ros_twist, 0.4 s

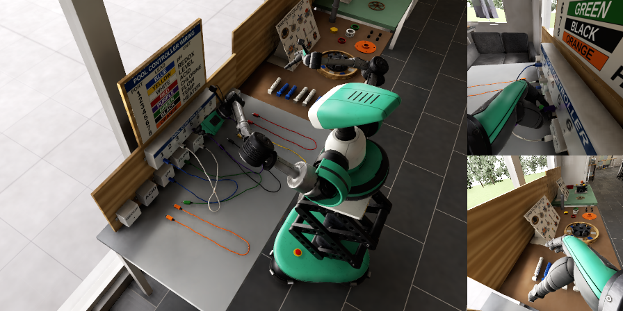R 493 -399 264, 71 1 -71, 1 -100 0, 96, tips 15 -12 123, 21 106 124, 4 106 125, -13 107 122, -28 104 102. L 660 190 213, 63 6 -77, 8 -100 0, 1, tips 15 -37 124, 16 -59 126, 7 -45 63, -10 -43 56, -22 -42 51. Base. Camera -14 975 1353, 32 -52 -79, -85 -53 0

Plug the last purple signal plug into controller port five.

right_twist: {linear: {x: 0.000, y: 0.000, z: 0.000}, angular: {x: 0.00, y: 0.00, z: 0.00}}
right_gripper: {position: 0.096}
right_thumb: {thumb_x: 0.000, thumb_y: 0.000, thumb_z: 0.000}
right_index: {index_x: 0.000, index_y: 0.000, index_z: 0.000}
right_middle: {middle_x: 0.000, middle_y: 0.000, middle_z: 0.000}
right_ring: {ring_x: 0.000, ring_y: 0.000, ring_z: 0.000}
right_little: {little_x: 0.000, little_y: 0.000, little_z: 0.000}
left_twist: {linear: {x: 0.014, y: -0.009, z: 0.000}, angular: {x: 0.01, y: 0.00, z: 0.07}}
left_gripper: {position: 0.000}
left_thumb: {thumb_x: 0.001, thumb_y: -0.014, thumb_z: -0.010}
left_index: {index_x: 0.003, index_y: 0.014, index_z: -0.011}
left_middle: {middle_x: 0.000, middle_y: 0.000, middle_z: -0.003}
left_ring: {ring_x: 0.000, ring_y: 0.000, ring_z: 0.000}
left_little: {little_x: 0.000, little_y: 0.000, little_z: 0.000}
cmd_vel: {linear: {x: 0.000, y: 0.000}, angular: {z: 0.000}}
